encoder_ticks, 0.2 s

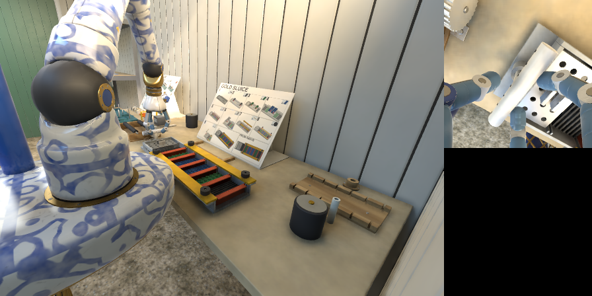R joints -49 35 4 103 2 38 139, 342 395 80, -1 10 -100, 3 -99 -10, 42, tips 0 -29 147, 25 16 147, -25 15 146. Torso joints 579. Base. Camera 28 -426 348, 60 71 -38, 77 -63 4
1490,2444,2098,3219,2075,2483,3627,42,0,-29,147,25,16,147,-25,15,146,579,0,0,2048

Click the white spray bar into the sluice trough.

1488,2394,2096,3202,2078,2549,3629,42,0,-29,147,25,14,147,-25,15,146,579,0,0,2048
